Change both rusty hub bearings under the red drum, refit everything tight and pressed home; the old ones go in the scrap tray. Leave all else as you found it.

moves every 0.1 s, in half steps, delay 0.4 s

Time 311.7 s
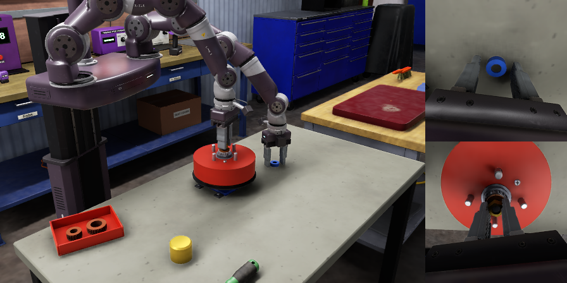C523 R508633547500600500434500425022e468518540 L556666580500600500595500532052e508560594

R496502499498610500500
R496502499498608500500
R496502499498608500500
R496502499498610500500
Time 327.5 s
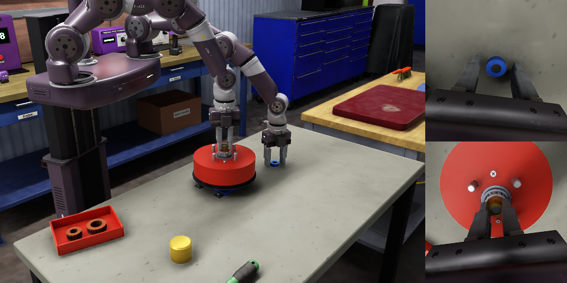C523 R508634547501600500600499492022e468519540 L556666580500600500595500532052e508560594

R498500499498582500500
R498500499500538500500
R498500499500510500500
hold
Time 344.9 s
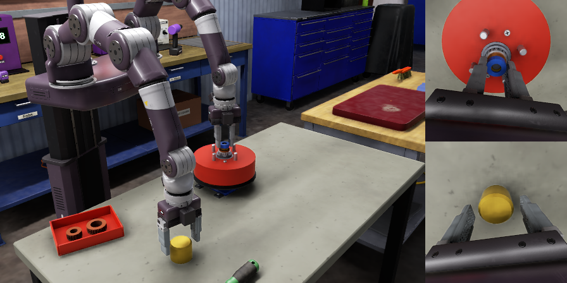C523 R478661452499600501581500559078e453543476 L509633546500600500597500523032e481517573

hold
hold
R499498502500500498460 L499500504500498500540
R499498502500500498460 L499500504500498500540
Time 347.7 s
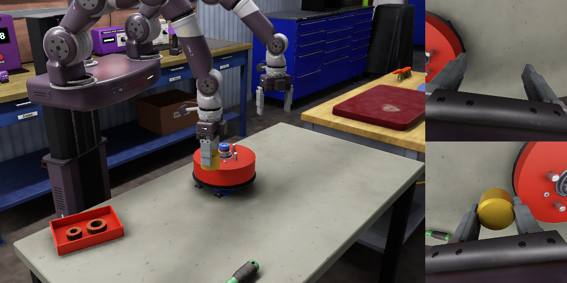C523 R499626516500600499526500597055e462508523 L553615580499600500595501532094e500515596

R524504577502482501500
R516518550502488500500
R508528525501492498500
R502520510
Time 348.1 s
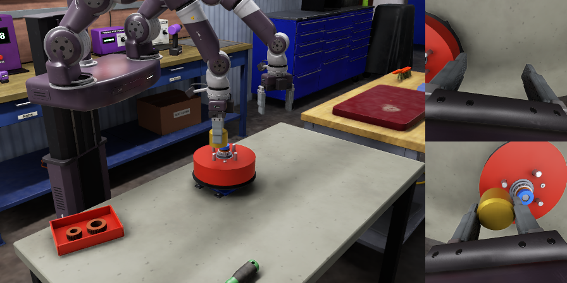C523 R505619537500600499506501600055e463507536 L554615581500600500595500532094e500515596

hold
hold
hold
hold
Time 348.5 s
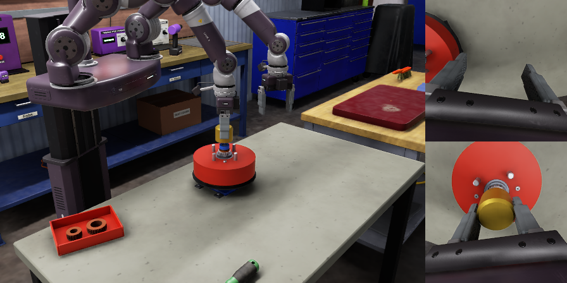C523 R508624547500600499498501600055e465512540 L554615581500600500595500532094e500515596

R498500499
R497500495 L497498497
L495498495
hold
hold
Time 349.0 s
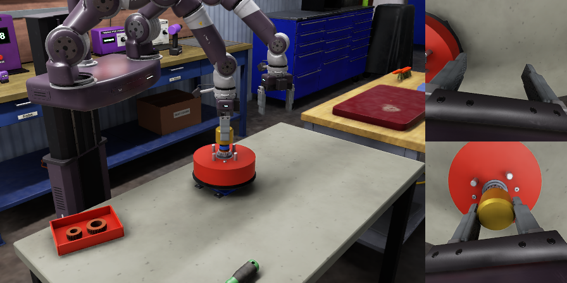C523 R509624547500600500498500600055e465512540 L554615581500600500595500532094e500515596

hold
R496506501
R496514499
R498520499
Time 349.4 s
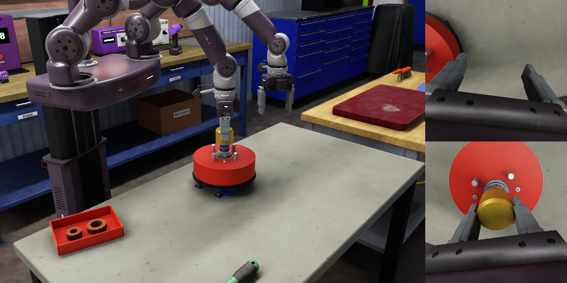C523 R508625547500600500498500600055e465512540 L553615580500600500595500532094e500515596

R498524499
R498530500
R496534499
R498528499
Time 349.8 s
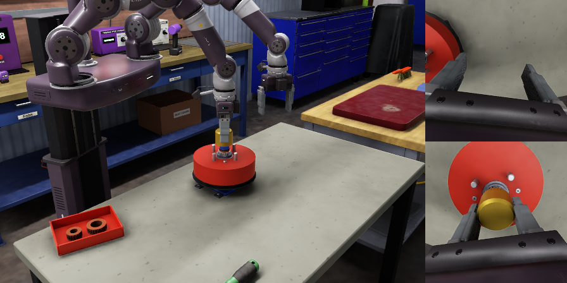C523 R508627547500600500498500600055e466514540 L553615580500600500595500532094e500515596

R498522499
R496520499
R496518501
R496518501
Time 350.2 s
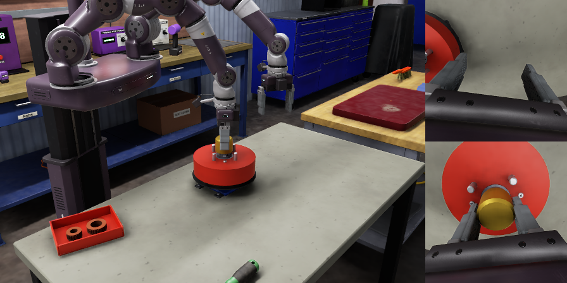C523 R508634547500600500498500600055e469520540 L554615580500600500595500532094e500515596

R496522501500500500500 L500498500
R496524501
R496526501
hold
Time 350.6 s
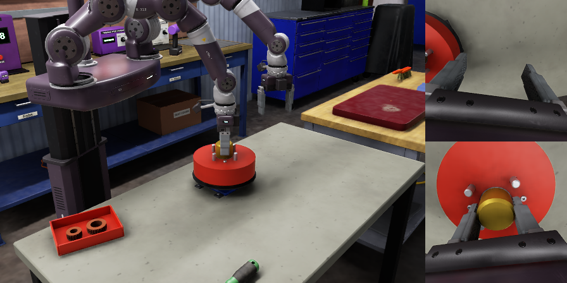C523 R508637547500600500498500600055e469522540 L553614580500600500595500532094e500515596

hold
R496516501
R496506501
R496500501
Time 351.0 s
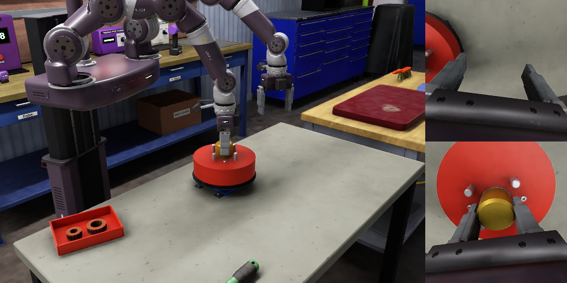C523 R508637547501600500498500600055e470522540 L553614580500600500595500532094e500516596

R496496501
R496494501
hold
hold
R496494501500500502539
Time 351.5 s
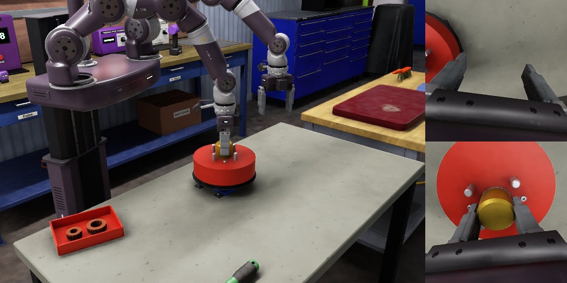C523 R508637547500600500498500600055e469521540 L554615580500600500595500532094e500516596

hold
R496494501500500500500
hold
R498488499
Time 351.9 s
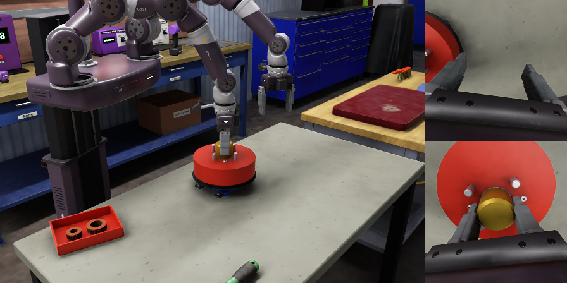C523 R508637547500600500498500600055e469521540 L554615580500600500595500532094e500515596

R498464499
R489446498
R479440499
R460448495
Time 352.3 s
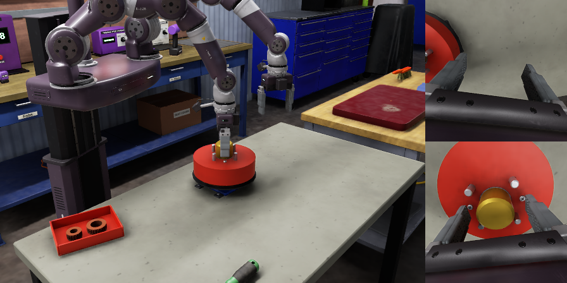C523 R508636547500600500498500600094e469520540 L554614580500600500595500532094e500515596

R434462491
R413472489
R401476488
R399478489
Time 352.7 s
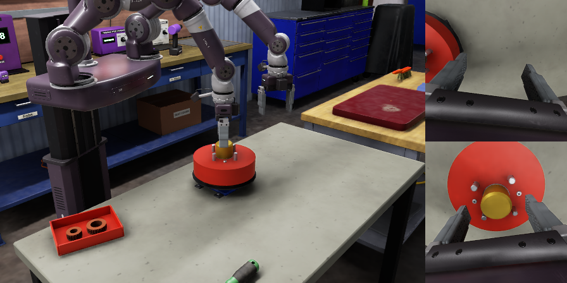C523 R506624547501600500498500600094e463509539 L554615580500600500595500532094e500515596

R403480488
R420482490
R441486493
R464492496
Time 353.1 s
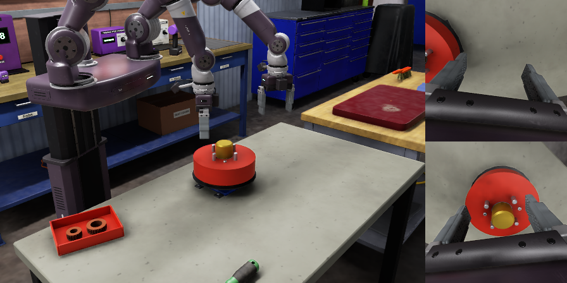C523 R487618544501600500498500600094e453498538 L554615580500600500595500532094e500515596

R483498498
hold
hold
hold
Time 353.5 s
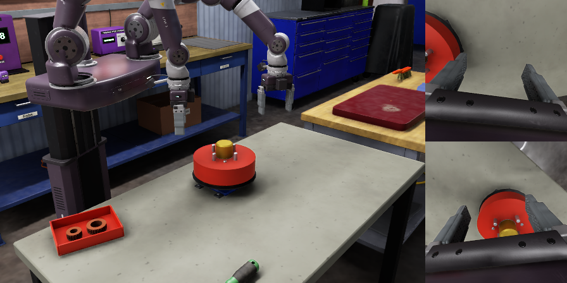C523 R472615542501600500498500600094e446492538 L553614580500600500595500532094e500516596

hold
hold
hold
hold
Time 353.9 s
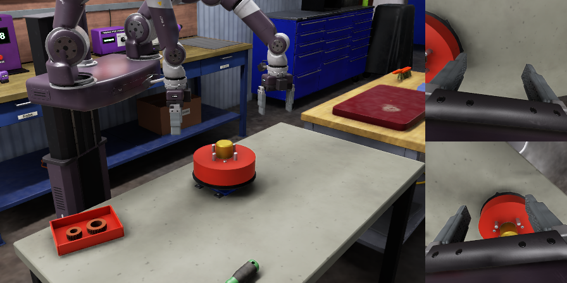C523 R471615542500600500498500600094e446492538 L554615580500600500595500532094e500516596

hold
hold
hold
hold
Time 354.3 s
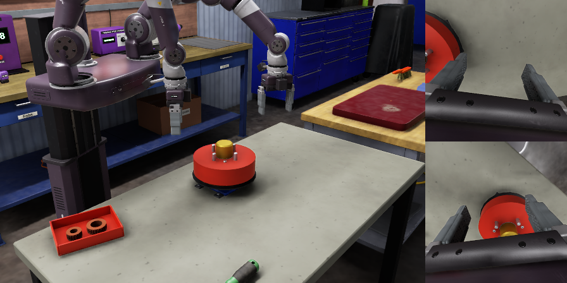C523 R471615542500600500498500600094e446492538 L554614580500600500595500532094e500516596

hold
hold
hold
hold
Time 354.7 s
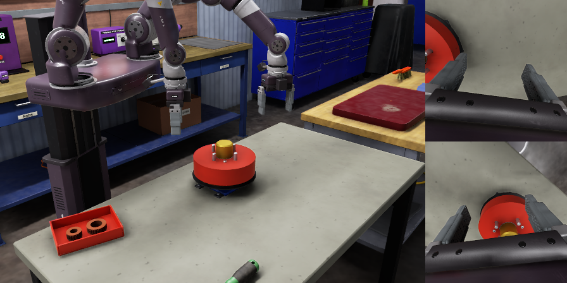C523 R471615542500600500498500600094e446492538 L554615580500600500595500532094e500516596

done
